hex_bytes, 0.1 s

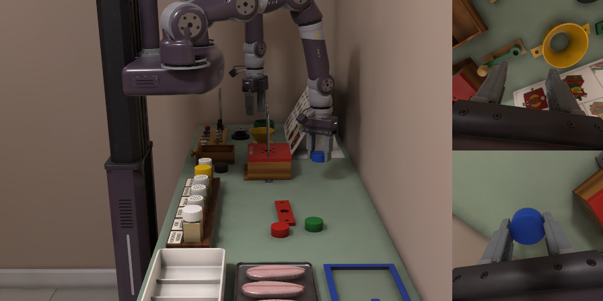R 267 555 1647, -1 100 -1, -82 0 58, 45. L 92 497 2010, 0 100 -1, 63 1 78, 58. Base. Camera 649, -1 31 95, 100 3 0

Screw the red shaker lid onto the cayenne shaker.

8007FC7FC8008008009F58008008008008008006247796A57FE
